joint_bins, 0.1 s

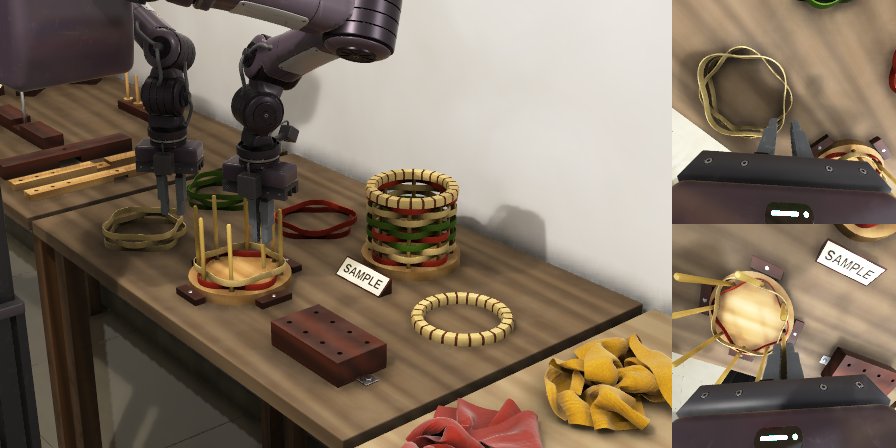R joints 71 26 -109 103 -66 -23 138, 347 -74 112, 0 0 -100, 45 -89 0, 6. L joints 73 46 -120 106 -51 -23 9, 343 201 72, 0 0 -100, 69 -73 0, 18. Torso joints 900. Base. Camera -565 -1444 821, 56 73 -39, 79 -61 -1

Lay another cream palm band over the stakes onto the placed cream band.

127 127 127 126 130 127 126 0 129 125 123 125 133 129 127 43 128 128 128 128
